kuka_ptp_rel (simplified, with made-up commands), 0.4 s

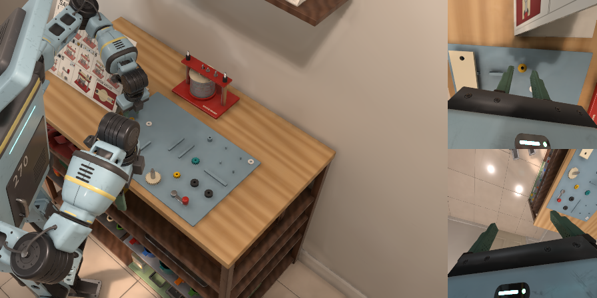R joints 110 25 -69 94 -76 115 -106, 418 -112 398, 0 1 -100, 0 100 1, 110. L joints 89 85 -107 126 74 -85 3, 246 435 61, -19 17 -97, 67 75 0, 36. Torso joints 513. Base. Camera 710 -813 1450, -6 63 -77, 99 15 5

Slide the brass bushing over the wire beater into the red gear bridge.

L: PTP_REL {A1 -2.94, A2 -0.87, A3 -1.42, A4 -1.86, A5 -2.56, A6 3.65, A7 0.15}
